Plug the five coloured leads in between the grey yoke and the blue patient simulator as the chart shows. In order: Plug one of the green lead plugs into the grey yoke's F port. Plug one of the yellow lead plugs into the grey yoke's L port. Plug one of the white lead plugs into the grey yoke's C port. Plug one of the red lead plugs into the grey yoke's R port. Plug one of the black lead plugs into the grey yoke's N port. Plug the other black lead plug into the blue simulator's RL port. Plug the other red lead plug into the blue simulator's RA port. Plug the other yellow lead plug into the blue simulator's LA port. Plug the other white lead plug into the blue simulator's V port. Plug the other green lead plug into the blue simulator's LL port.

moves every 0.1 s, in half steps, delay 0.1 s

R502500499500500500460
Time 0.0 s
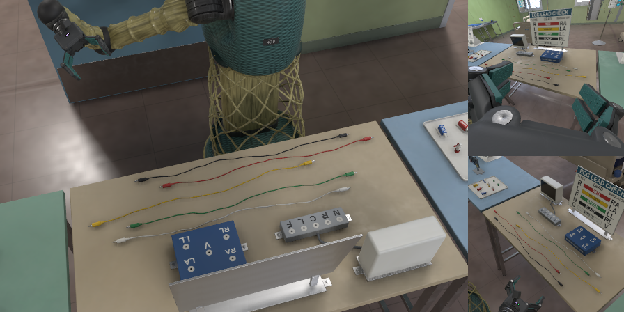C550 R385743540560537429421537452112e359810662

R516504493501498502460
R542508481502498505460
R575518462505498511460
R604526444505496515470
R618532431506498517500
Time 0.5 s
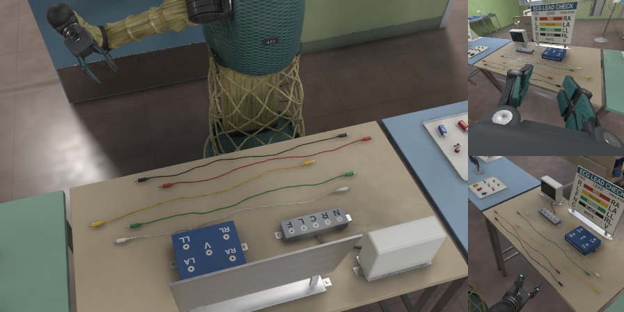C550 R400747532559544432419533451045e355804657

R620534421505500520500
R616534417500502520500
R612530414496504520500
R613522409493504519500
R613514409488502517500
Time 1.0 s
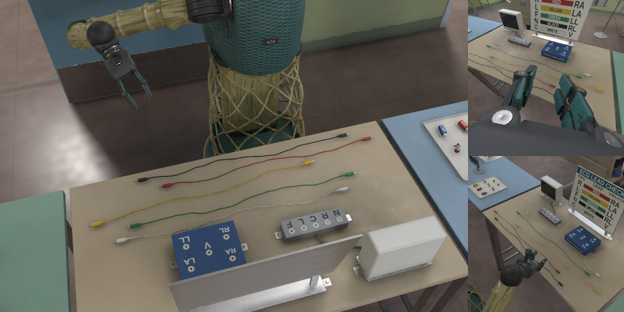C550 R431756508549553431414518452045e344781636

R613510411484498514500
R614506418481496511500
R617504425480492509500
R621502432480486509500
R627502436480482509500
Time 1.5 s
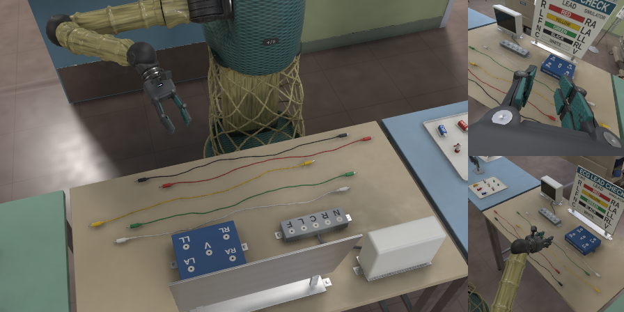C550 R462758486549548427417500445045e343753603

R634506442481478506500
R641510452482474504500
R642512460484470503500
R643512471487468499500e568436384
R646514478489466496500e573456386
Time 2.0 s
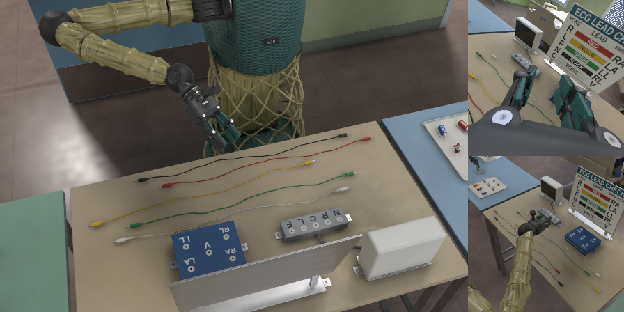C550 R495760474562540433431488429045e353733576

R647514484490464493500e576468391
R646514493493462490500e582480395
R647508499495462485500
R645502505498462477500
R641506511500460476500
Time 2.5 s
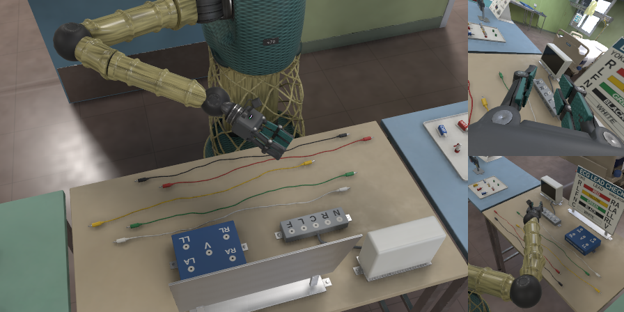C550 R539764472587528459460490409045e380726541

R631524518502458484500
R610546525501458497500
R576568527499462513500e608418449
R549582531498466525500e602420463
R539578542504462523500e597436467
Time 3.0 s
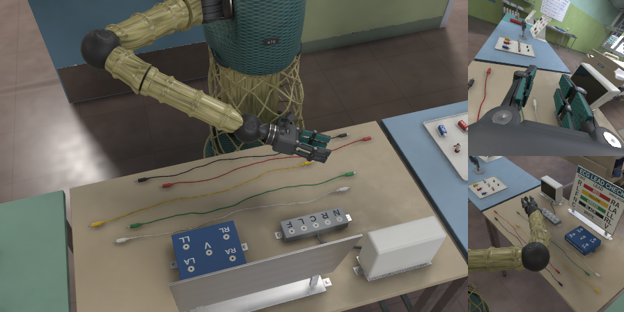C550 R564779478595531493496491400045e407713524

R543566551508458514500e601454465
R554548541511464500500e583504460
R561536523512474488500
R549552502510484489500
R536572488
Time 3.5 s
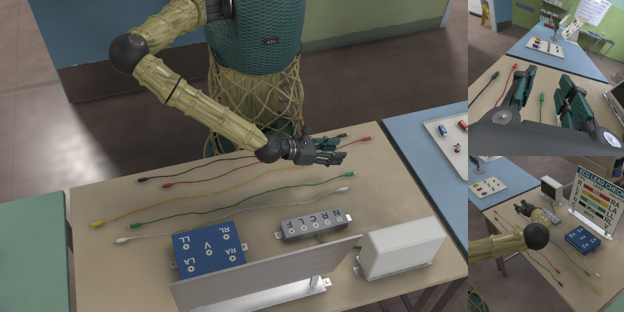C550 R577794486593530523524500403045e427717513

R524568489
R509548496
R502526499
hold
hold
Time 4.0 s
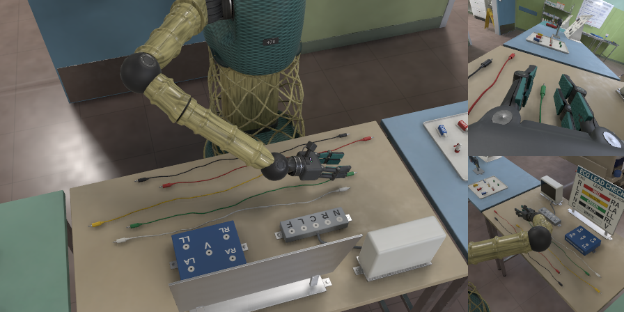C550 R580805485593529524525500403045e431726510

hold
hold
hold
R501502502500500500488
R503506503
R505508502500498500476
